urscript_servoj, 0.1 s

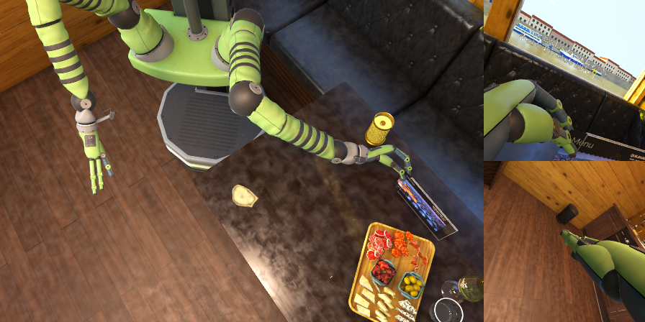R joints -15 25 -12 126 -135 16 104, 606 -223 121, 14 -23 -96, 93 36 5, 31, tips 63 122 85, 27 162 112, 4 174 119. L joints -2 68 -74 100 81 -26 55, 485 846 124, 45 78 -44, 79 -58 -21, 1, tips 15 -35 146, 23 -52 144, 6 -51 143. Torso joints 403. Camera 1044 463 1417, -37 -12 -92, -18 98 -6
servoj([-0.2539, 0.4276, -0.2134, 2.1929, -2.3584, 0.2840, 1.8067]) # right
rq_move(188) # right
set_thumb([0.063, 0.122, 0.085]) # right
set_index([0.027, 0.162, 0.112]) # right
set_middle([0.004, 0.174, 0.119]) # right
servoj([-0.0423, 1.1873, -1.2993, 1.7529, 1.4206, -0.4504, 0.9659]) # left
rq_move(252) # left
set_thumb([0.015, -0.035, 0.146]) # left
set_index([0.023, -0.052, 0.144]) # left
set_middle([0.006, -0.051, 0.143]) # left
set_torso([0.403])

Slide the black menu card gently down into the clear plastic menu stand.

set_thumb([0.063, 0.123, 0.085]) # right
set_middle([0.004, 0.173, 0.119]) # right
rq_move(235) # left
set_thumb([0.015, -0.029, 0.147]) # left
set_index([0.023, -0.056, 0.144]) # left
set_middle([0.006, -0.055, 0.143]) # left
